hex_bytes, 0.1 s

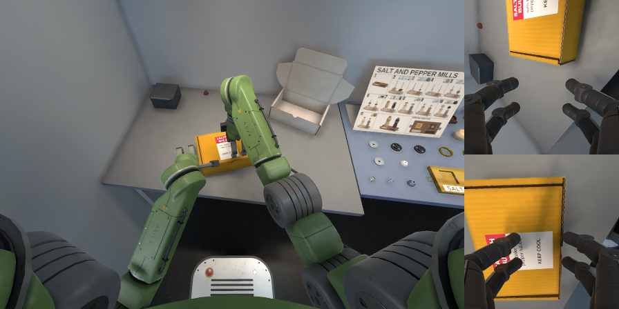R 14 604 431, 0 100 1, 23 1 -97, 52, tips 19 -34 147, 18 34 147, -18 35 147, -18 -35 147. L -144 580 339, -16 77 62, 19 64 -74, 58, tips 18 37 147, 18 -37 146, -18 -37 146, -18 37 146. Base. Head 0 57. Camera 725, 0 84 54, 100 0 0

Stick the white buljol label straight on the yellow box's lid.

8F28187B88008008008658008008008008008008008008008008008008037FE807800800800869800800800800800800800800800800800800800800800800800
